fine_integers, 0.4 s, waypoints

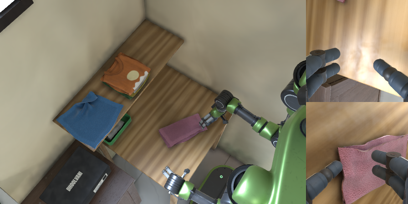R 380 -171 845, 24 59 -77, 30 71 64, 40, tips 0 -29 146, 12 28 147, -12 28 147. L 376 179 882, 54 -30 -79, -83 0 -56, 46, tips 0 32 145, 12 -31 146, -12 -31 146. Base. Camera 183 499 2493, 28 -34 -90, -81 -58 -4
37951,-17119,84544,5642,27897,10085,4017,0,-2910,14567,1152,2806,14676,-1151,2828,14670,37591,17916,88191,-18840,20628,-9148,4559,0,3167,14532,1152,-3112,14623,-1152,-3091,14627,0,0,0

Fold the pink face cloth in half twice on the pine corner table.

40274,-18812,87252,12280,25877,8179,4023,0,-2901,14572,1152,2794,14682,-1152,2890,14638,37584,17918,88194,-18842,20630,-9145,4528,0,3142,14528,1151,-3088,14617,-1152,-3094,14633,-2,1,1
